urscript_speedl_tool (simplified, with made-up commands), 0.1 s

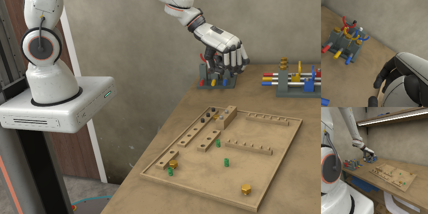R 175 433 1108, 4 100 0, 87 -4 -48, 9, tips 24 45 154, 25 89 157, 8 62 105, -14 57 94, -30 55 85. Base. Camera 541, -6 42 90, 99 13 0

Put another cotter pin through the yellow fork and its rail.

speedl(in_tool([-0.215, 0.077, 0.019, 0.01, -0.02, 0.19]), a=5)
rq_move(238)
set_thumb([0.000, 0.000, 0.000])
set_index([0.000, 0.000, 0.000])
set_middle([0.000, 0.000, 0.000])
set_ring([0.000, 0.000, 0.000])
set_little([0.000, 0.000, 0.000])
set_base([0.000, 0.000, 0.00])
